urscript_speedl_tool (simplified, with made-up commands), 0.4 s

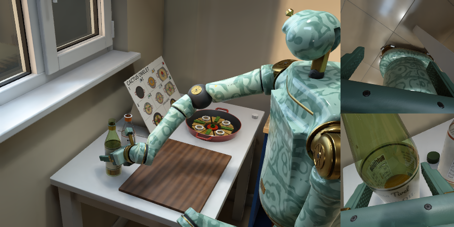R -202 816 1209, -67 42 61, 67 -1 75, 80. L 92 953 764, 0 100 0, 4 0 100, 110. Base. Camera 1662, 2 46 89, 100 -4 0

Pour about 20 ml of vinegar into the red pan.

right: speedl(in_tool([0.001, 0.000, -0.046, 0.00, 0.00, 0.00]), a=5)
right: rq_move(0)
left: speedl(in_tool([0.000, 0.000, 0.000, 0.00, 0.00, 0.00]), a=5)
left: rq_move(0)
set_base([0.000, 0.000, 0.000])
